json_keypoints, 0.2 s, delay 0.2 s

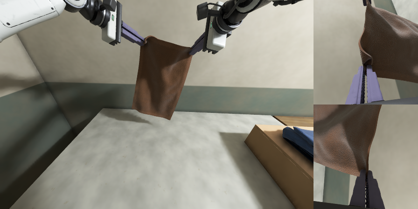R 699 -100 1318, 83 26 -49, 53 -9 84, 3. L 707 136 1354, 75 -53 -40, -47 1 -88, 6. Base. Head 6 32. Camera 159 9 1358, 85 9 -52, 10 -100 0
{"right": {"points": [599.6, -131.4, 1376.7, 693.0, -98.7, 1307.8, 705.2, -100.7, 1327.3]}, "left": {"points": [617.7, 199.0, 1402.6, 701.3, 135.8, 1342.6, 713.5, 135.4, 1365.6]}, "base": [0.0, 0.0, 0.000], "head": [0.100, 0.550]}

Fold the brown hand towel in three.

{"right": {"points": [607.5, -124.7, 1400.4, 707.6, -111.6, 1334.7, 717.5, -111.4, 1353.3]}, "left": {"points": [621.1, 205.5, 1391.7, 702.9, 138.4, 1333.5, 715.6, 138.6, 1357.6]}, "base": [-0.2, 0.0, 0.000]}
